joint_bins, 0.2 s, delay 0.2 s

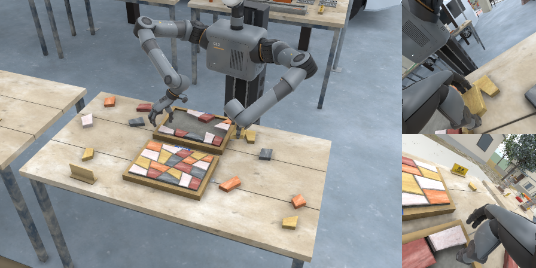R joints 98 58 -102 108 -114 81 -62, 529 -148 42, 0 1 -100, 73 -68 0, 63, tips 17 7 124, 27 86 125, 6 87 125, -13 40 67. L joints 95 72 -114 96 -46 86 44, 417 216 54, -1 1 -100, 95 31 -1, 62, tips 17 -8 124, 27 -86 125, 6 -87 124, -13 -42 57. Torso joints 608. Base. Camera 1748 786 1190, -67 -39 -63, -50 86 0

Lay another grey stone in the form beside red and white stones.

125 128 128 119 137 139 142 168 128 128 128 128 128 128 128 128 128 128 128 128 127 118 133 128 137 108 158 125 128 128 128 128 128 128 128 128 128 128 128 128 128 128 128 128
